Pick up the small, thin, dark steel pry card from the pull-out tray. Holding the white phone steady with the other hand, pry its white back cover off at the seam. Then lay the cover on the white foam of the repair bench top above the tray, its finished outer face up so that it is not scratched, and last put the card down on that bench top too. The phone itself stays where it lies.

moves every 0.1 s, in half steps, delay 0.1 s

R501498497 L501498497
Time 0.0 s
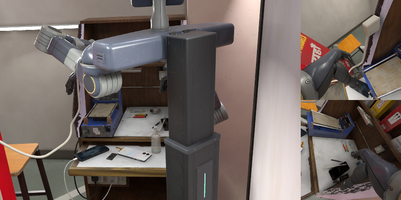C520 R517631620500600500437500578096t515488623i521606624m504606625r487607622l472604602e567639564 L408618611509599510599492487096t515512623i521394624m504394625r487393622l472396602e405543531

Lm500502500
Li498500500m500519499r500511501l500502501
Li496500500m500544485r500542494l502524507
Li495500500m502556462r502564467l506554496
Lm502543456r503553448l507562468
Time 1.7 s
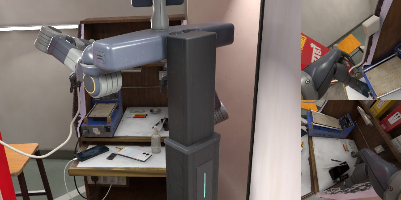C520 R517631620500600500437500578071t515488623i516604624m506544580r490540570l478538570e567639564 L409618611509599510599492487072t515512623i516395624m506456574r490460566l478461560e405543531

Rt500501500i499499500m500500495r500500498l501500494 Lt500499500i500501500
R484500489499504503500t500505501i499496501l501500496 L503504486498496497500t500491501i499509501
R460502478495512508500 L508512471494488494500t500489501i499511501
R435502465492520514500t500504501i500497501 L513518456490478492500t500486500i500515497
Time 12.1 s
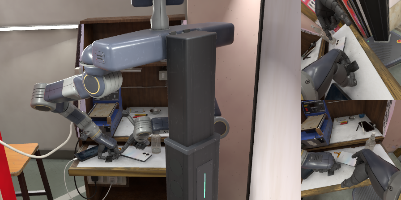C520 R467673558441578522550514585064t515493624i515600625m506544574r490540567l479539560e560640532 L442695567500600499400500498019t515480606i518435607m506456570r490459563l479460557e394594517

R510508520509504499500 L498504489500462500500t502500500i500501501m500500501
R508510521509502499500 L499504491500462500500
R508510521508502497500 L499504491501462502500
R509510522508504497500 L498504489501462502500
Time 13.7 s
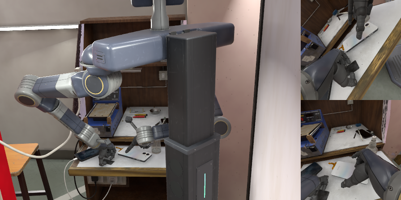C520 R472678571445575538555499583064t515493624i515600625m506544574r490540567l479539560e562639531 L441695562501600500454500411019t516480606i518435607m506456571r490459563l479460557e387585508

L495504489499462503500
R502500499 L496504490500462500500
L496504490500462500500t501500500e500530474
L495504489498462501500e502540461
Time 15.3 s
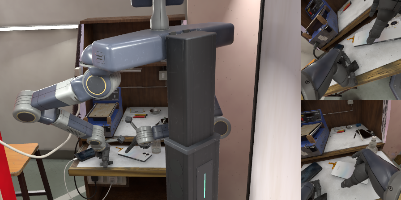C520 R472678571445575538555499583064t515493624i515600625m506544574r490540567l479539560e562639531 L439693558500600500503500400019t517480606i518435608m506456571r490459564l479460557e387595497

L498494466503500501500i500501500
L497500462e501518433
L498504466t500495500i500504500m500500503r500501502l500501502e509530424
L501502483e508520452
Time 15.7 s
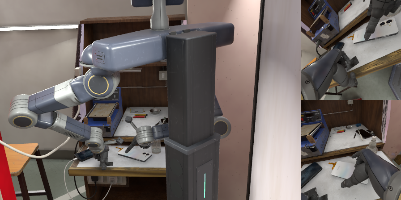C520 R472678571445575538555499583064t515493624i515600625m506544574r490540567l479539560e562639531 L438693551500600501503501400018t517479606i518437608m506456572r490459564l479460558e387598484

L502500496t500495500i500505500m500500502e501506487
Lt501495500i501505500e499500503
L503498501t501495500i501505500
Lt501495500i501505500
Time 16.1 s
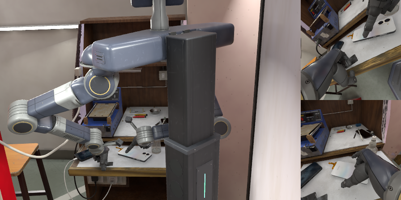C520 R472678571445575538555499583064t515493624i515600625m506544574r490540567l479539560e562639531 L438693550500600501503501400008t517472606i519443608m506457574r490460566l479461559e388599482

Lt500495500i500505500
Lt500495500i500505500
Lt500495500
Lt500495500
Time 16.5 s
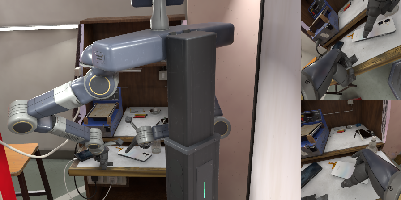C520 R472678571445575538555499583064t515493624i515600625m506544574r490540567l479539560e562639531 L439693550500600501503501400000t518466606i519448608m506457574r490460566l479461559e388599482

Lt500498500i500497500
L502494499t500507501i498485500
L503486501t499515501i497479500
L502482503t499513500
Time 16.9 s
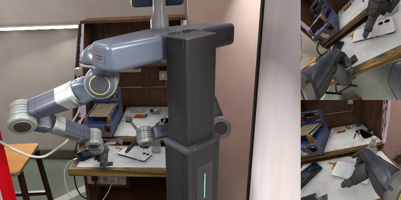C520 R472678571445575538555499583064t515493624i515600625m506544574r490540567l479539560e562639531 L438692550500600501503501400009t518471607i518436608m506456574r490460566l479461559e387598482

L503480508500502500500t499509501
L503480512t500504499
L504482514500502500500t500502499
L504482514500504500500
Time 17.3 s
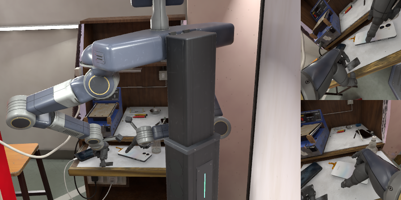C520 R472678571445575538555499583064t515493624i515600625m506544574r490540567l479539560e562639531 L439688552500600501502501400022t517479607i516427608m506456574r490460566l479461559e386595484

L504482514
L505484516498502501500
L505484516498504501500
L506486513
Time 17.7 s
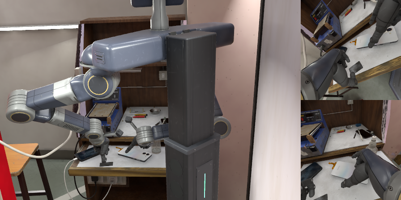C520 R472678571445575538555499583064t515493624i515600625m506544574r490540567l479539560e562639531 L439684556500600500499500400023t517480606i516427608m506456574r490460566l479461559e385591491

L504488510
L502492506
hold
L502500499
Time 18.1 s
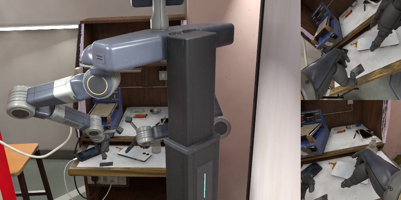C520 R472678571445575538555499583064t515493624i515600625m506544574r490540567l479539560e562639531 L440682558500600500498500400023t517480606i516427608m506456574r490460566l479461559e385589492

hold
hold
hold
L501514497t500503500i500497499
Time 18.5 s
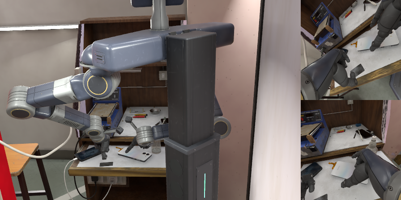C520 R472678571445575538555499583064t515493624i515600625m506544574r490540567l479539560e562639531 L440683558500600500498500400023t517480606i516427608m506456574r490460566l479461559e385589492

L501528497
L501534497e508526497
L501534497t499501500i500499500e508524497
L501528497t499500500e508522495
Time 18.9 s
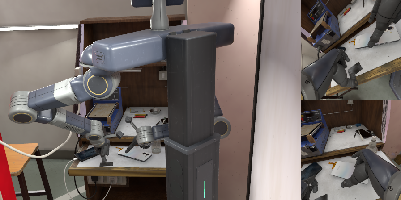C520 R472678571445575538555499583064t515493624i515600625m506544574r490540567l479539560e562639531 L439690557500600500498500400027t517482606i516424607m506456574r490460566l479461559e387595491

L502520496500498500500e507518496
L502516499
L502512499
hold
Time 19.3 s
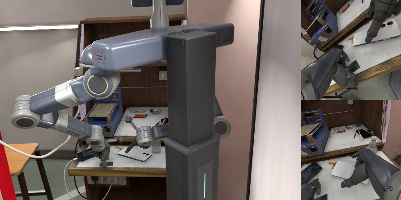C520 R472678571445575538555499583064t515493624i515600625m506544574r490540567l479539560e562639531 L439693557500600500499500400027t516482606i516424607m506456574r490460566l479461559e388598491

hold
L503500501
hold
hold
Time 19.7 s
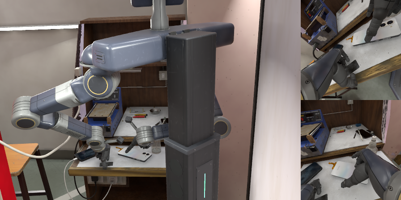C520 R472678571445575538555499583064t515493624i515600625m506544574r490540567l479539560e562639531 L439694557500600500499500400027t516482606i516424607m506456574r490460566l479461559e388598490

L502502499
L502504499
L502504499
L500506500
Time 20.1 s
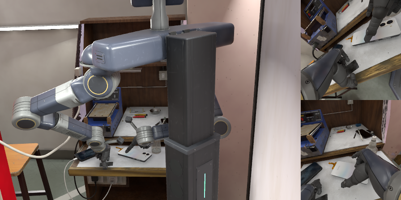C520 R472678571445575538555499583064t515493624i515600625m506544574r490540567l479539560e562639531 L440695557500600500499500400027t516482606i516424607m506456574r490460566l479461559e388599490

hold
L500506500t501497500i500504500
Lt501496500i500505500
hold
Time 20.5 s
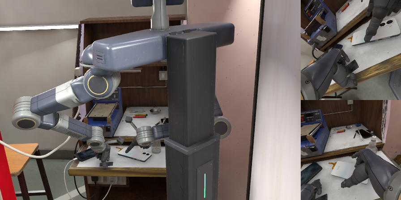C520 R472678571445575538555499583064t515493624i515600625m506544574r490540567l479539560e562639531 L440695557500600500499500400025t516481606i516426607m506456574r490460566l479461559e388599491

Lt501496500i500505500
Li500505500
Li501505500
Lt500502501i500505500
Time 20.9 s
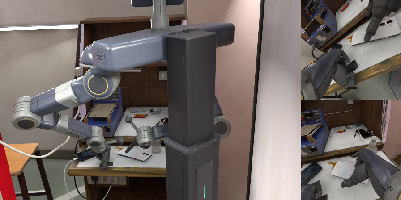C520 R472678571445575538555499583064t515493624i515600625m506544574r490540567l479539560e562639531 L440695557500600500499500400020t516479605i517432607m506456574r490460566l479461559e388599491

Li500504500
L500506500i500504500
Li500505500
hold
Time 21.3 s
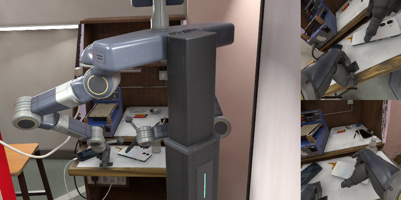C520 R472678571445575538555499583064t515493624i515600625m506544574r490540567l479539560e562639531 L440695557500600500499500400018t516480606i518437608m506457574r490460566l479461559e388599491

Li501505500
Li501505500
Li501505500
Li500505500
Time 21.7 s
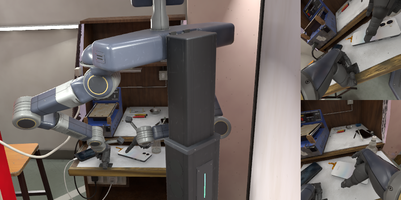C520 R472678571445575538555499583064t515493624i515600625m506544574r490540567l479539560e562639531 L440695557500600500499500400015t516480606i519442608m506457574r490460566l479461559e388599491

Lt501498500i500501499
Lt501497500i500501499m500500497r500499498l500499498
Lt501496500i500501499r500500497l501500497
Lm500500497l501500497
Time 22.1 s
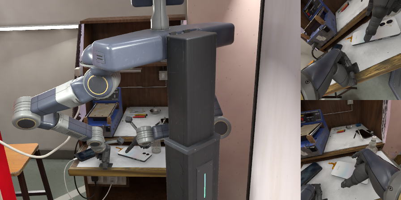C520 R472678571445575538555499583064t515493624i515600625m506544574r490540567l479539560e562639531 L440695557500600500499500400011t516477605i519445607m506456572r490460564l479461558e388599491

Li500501500m500500497r500500497l500500498
L503500501500500500500i500501500m500500497l500499498
L502498499t500499501m500500497
Li500501500r499499498
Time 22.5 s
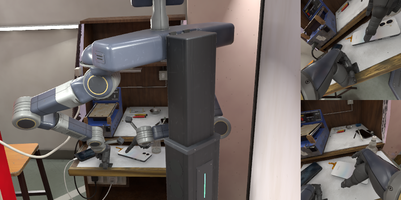C520 R472678571445575538555499583064t515493624i515600625m506544574r490540567l479539560e562639531 L440695557500600499499499400009t516476605i519447606m506456569r491460562l479460555e388599491

Li500501500
L502500499t500499500i500502500
hold
Lt500499500
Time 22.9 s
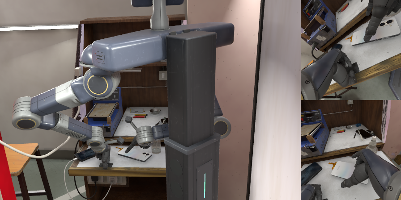C520 R472678571445575538555499583064t515493624i515600625m506544574r490540567l479539560e562639531 L440695557500600500499500400007t517474606i519448607m506456568r490459560l479460555e388599491

Lt501498500i500501500
Li500501500
hold
Lt500499500i500502500
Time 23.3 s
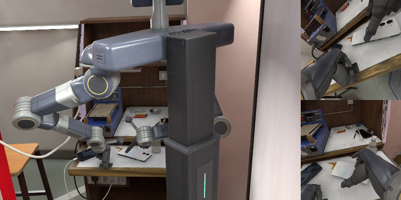C520 R472678571445575538555499583064t515493624i515600625m506544574r490540567l479539560e562639531 L440695557500600500499500400005t517472606i519449607m506456568r490459560l479460555e388599491

Lt500499500
Lt500499500
Lt500498500i500501500
Lt500498500i500501500
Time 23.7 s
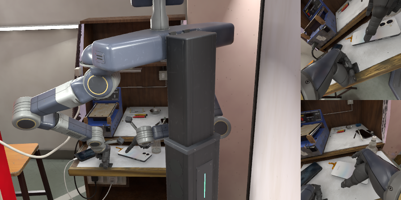C520 R472678571445575538555499583064t515493624i515600625m506544574r490540567l479539560e562639531 L440695557500600500499500400003t517471606i520451607m506457568r490459560l479460555e388599490

Lt500498500
hold
L502494499504500500500t500499500i500497500m500500502r500500501l500500501
L500488500509500499500i499491501r500500504l500500502
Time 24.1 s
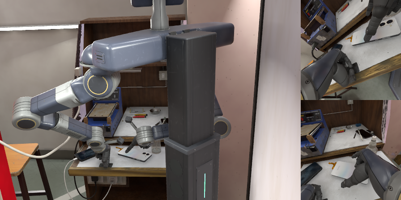C520 R472678571445575538555499583064t515493624i515600625m506544574r490540567l479539560e562639531 L440695557500600501499501400001t517469606i520451607m506457568r490459560l479460555e388599489

L500486507518498498500t500499501i498488501m500500502r500501505l500500503
L498486515525498498500i498490501m500500502r500501505l500500502
L498488523531500497500m500500502r500500502l500500502
L495490527533500496500m500500502r500500501
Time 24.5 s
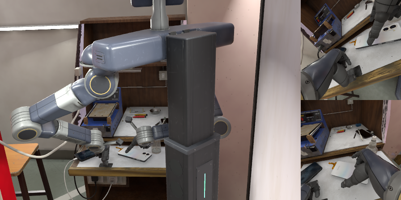C520 R472678571445575538555499583064t515493624i515600625m506544574r490540567l479539560e562639531 L439692560502599515500515401006t518468607i518439608m506457570r490460565l478460558e390604480

L495496522527500497500m500500502
L496500517521500499500m500500502l501501501
L499506510512500500500m500500502
L502510506504500500500m500500502
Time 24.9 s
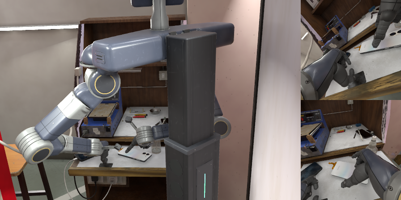C520 R472678571445575538555499583064t515493624i515600625m506544574r490540567l479539560e562639531 L438692565504594533500533406006t518468607i518438608m507457573r490460566l479461559e403617462

L503506508
L503502512
L505500518
L505500523
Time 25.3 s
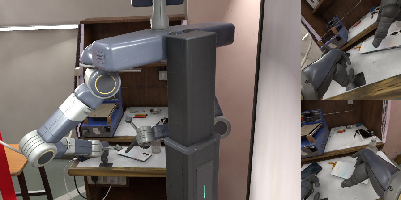C520 R472678571445575538555499583064t515493624i515600625m506544574r490540567l479539560e562639531 L438693567504594534500534406006t517468607i518438608m507457574r490460566l479461559e404618463

L504500521
L503500517
L504500510
Lt500500499
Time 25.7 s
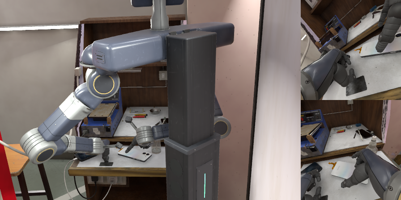C520 R472678571445575538555499583064t515493624i515600625m506544574r490540567l479539560e562639531 L439693571504594533500533406006t517468607i518438608m507457574r490460566l479461559e403619468

hold
hold
hold
hold
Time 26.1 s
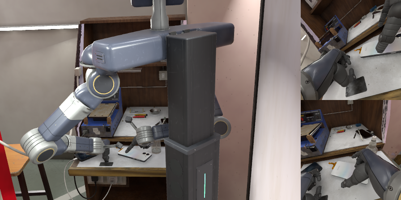C520 R472678571445575538555499583064t515493624i515600625m506544574r490540567l479539560e562639531 L439693572504594533500533406005t518468606i518438608m507457574r490460566l479461559e403619468

Lt500501501
hold
hold
L500494493
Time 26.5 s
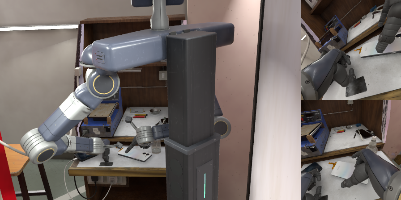C520 R472678571445575538555499583064t515493624i515600625m506544574r490540567l479539560e562639531 L439693572504594533500533406005t518468606i518438608m507457574r490460566l479461559e403619468

L498490482e493488485
L499490468
L498496456
L497502462
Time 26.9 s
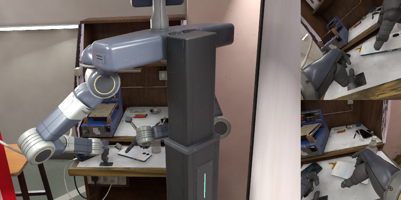C520 R472678571445575538555499583064t515493624i515600625m506544574r490540567l479539560e562639531 L438691565504594534501534406006t517468606i518438608m507457574r490460566l479461559e403617462

L498508475
L501508490
L501504502
L503502512
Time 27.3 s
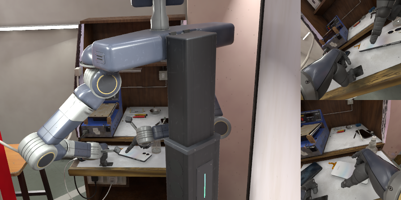C520 R472678571445575538555499583064t515493624i515600625m506544574r490540567l479539560e562639531 L438693562504594534501534406006t517469606i518438608m507457574r490460566l479461559e406618458

L504500521
L504500526
L504500526
L505500523t500499500
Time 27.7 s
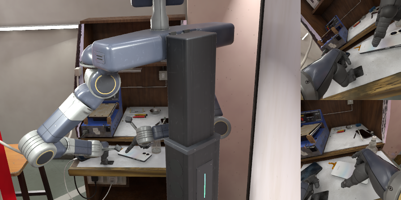C520 R472678571445575538555499583064t515493624i515600625m506544574r490540567l479539560e562639531 L438693567504594533500533406006t517469606i518438608m507457574r490460566l479461559e403618464

L505500518t500504500i500496500
L503492512498500501500t499511500i499489500
L500484504494502502500t499514501
L502480496488504503500t499510501
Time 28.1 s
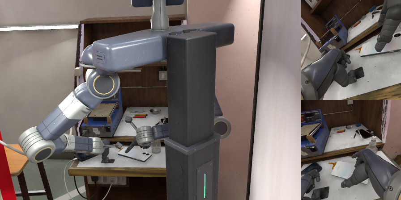C520 R472678571445575538555499583064t515493624i515600625m506544574r490540567l479539560e562639531 L438691570504595531500531405020t517478607i517429608m507457574r490460566l479461559e399615470

L505478490483508503500t500503500
L505478485479510504500t500499499
L505478482477512505500t500498499
L505480482477512505500
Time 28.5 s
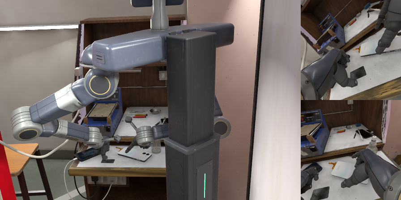C520 R472678571445575538555499583064t515493624i515600625m506544574r490540567l479539560e562639531 L439687567503598518493519402024t517481607i517427608m507457574r490460566l479461559e390604481

L507482484479512504500
L506484487481512503500e488420578
L504486488483510503500e497430570
L502490492489504502500e501460539
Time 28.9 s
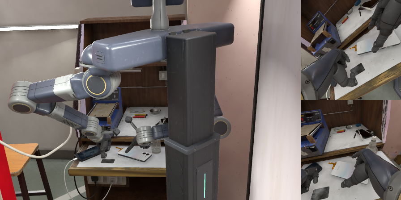C520 R472678571445575538555499583064t515493624i515600625m506544574r490540567l479539560e562639531 L440683563500600502483502401023t516480606i517427608m507457574r490460566l479461559e385583501

Le500486512
hold
hold
hold
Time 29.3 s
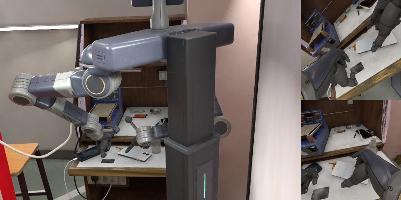C520 R472678571445575538555499583064t515493624i515600625m506544574r490540567l479539560e562639531 L440683562501600500483500401023t516480606i517427608m507457574r490460566l479461559e385581503

L503500501
hold
L504502500
hold
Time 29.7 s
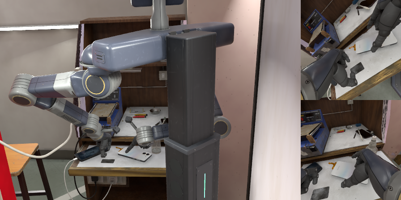C520 R472678571445575538555499583064t515493624i515600625m506544574r490540567l479539560e562639531 L440683563501600500483500401023t516480606i517427608m507457574r490460566l479461559e385582503

hold
hold
L502512503500504500500t499502500i499497500
L503526505
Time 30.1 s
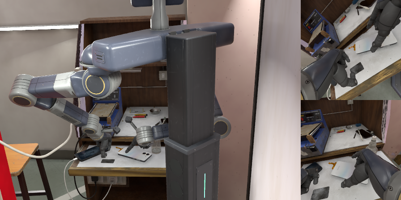C520 R472678571445575538555499583064t515493624i515600625m506544574r490540567l479539560e562639531 L440684563501600500483500401023t516480606i517427608m507457574r490460566l479461559e385582503

L502534506498504501500t500502500
L502532506500506500500
L502526503
L502520499
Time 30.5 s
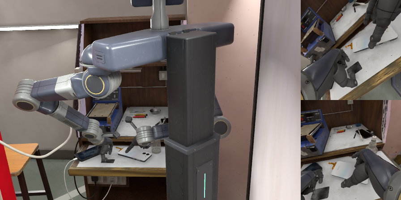C520 R472678571445575538555499583064t515493624i515600625m506544574r490540567l479539560e562639531 L440691564501600500479500402027t516482606i516424608m507457574r490460566l479461559e387587504

L502514499
L502512499
hold
hold
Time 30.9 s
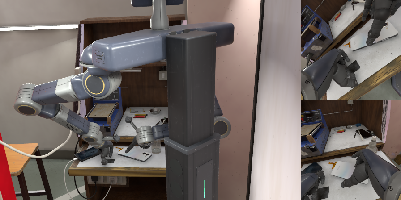C520 R472678571445575538555499583064t515493624i515600625m506544574r490540567l479539560e562639531 L440694564501600500479500402027t516482606i516424608m507457574r490460566l479461559e387591503

hold
hold
hold
L500498500
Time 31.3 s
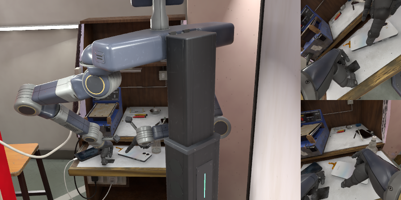C520 R472678571445575538555499583064t515493624i515600625m506544574r490540567l479539560e562639531 L440694564501600500479500402027t516482606i516424608m507457574r490460566l479461559e388591503

hold
L502498499
hold
hold
